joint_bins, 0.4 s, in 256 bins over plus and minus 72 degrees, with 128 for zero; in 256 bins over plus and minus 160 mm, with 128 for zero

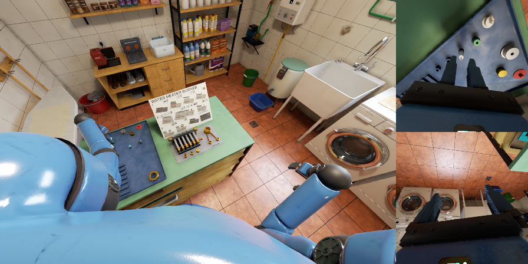R joints 32 -2 139 0 -111 0, 389 -410 1107, 37 -23 -90, 53 85 1, 94. L joints 57 39 53 0 -92 -156, 394 699 960, 0 0 -100, 99 -16 0, 26. Torso joints 803. Base. Camera 100 17 1718, 55 13 -82, 23 -97 0

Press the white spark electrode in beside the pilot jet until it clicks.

128 128 128 128 128 128 255 128 130 113 128 141 128 70 128 128 128 128
